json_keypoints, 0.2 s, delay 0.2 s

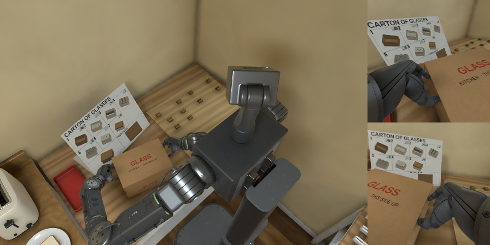R 389 50 1001, 15 52 -84, 96 -27 1, 32, tips 10 9 104, 11 69 105, 5 37 61, -8 34 54, -18 32 49. L 460 304 994, -15 -58 -80, -97 26 -1, 31, tips 10 -9 104, 11 -69 105, 6 -37 61, -8 -34 54, -18 -33 49. Base. Camera -174 449 2173, 44 -40 -81, -67 -74 0
{"right": {"points": [371.2, -13.1, 1102.0, 364.6, 56.4, 1001.1, 414.3, 42.7, 1001.6], "thumb": [10.4, 8.8, 104.0], "index": [11.1, 69.3, 105.1], "middle": [5.3, 36.6, 61.0], "ring": [-8.3, 34.2, 54.1], "little": [-18.3, 32.5, 49.3]}, "left": {"points": [477.6, 373.4, 1090.5, 435.5, 310.3, 994.0, 484.9, 297.2, 994.6], "thumb": [9.8, -8.9, 104.0], "index": [10.9, -68.5, 105.0], "middle": [5.6, -36.6, 61.4], "ring": [-8.1, -34.4, 53.9], "little": [-18.2, -32.7, 48.7]}, "base": [0.0, 0.0, 0.000]}

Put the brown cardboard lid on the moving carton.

{"right": {"points": [375.5, -15.5, 1087.9, 365.8, 57.2, 989.6, 414.6, 43.9, 988.0], "thumb": [12.6, 9.2, 104.2], "index": [13.1, 68.8, 105.8], "middle": [5.3, 36.6, 60.6], "ring": [-8.4, 34.2, 53.4], "little": [-18.1, 32.5, 49.4]}, "left": {"points": [480.4, 367.3, 1086.3, 435.4, 307.3, 989.3, 484.4, 294.1, 987.9], "thumb": [12.7, -9.6, 104.5], "index": [12.5, -68.8, 105.5], "middle": [5.6, -36.6, 61.5], "ring": [-8.1, -34.4, 54.1], "little": [-18.0, -32.7, 48.7]}}
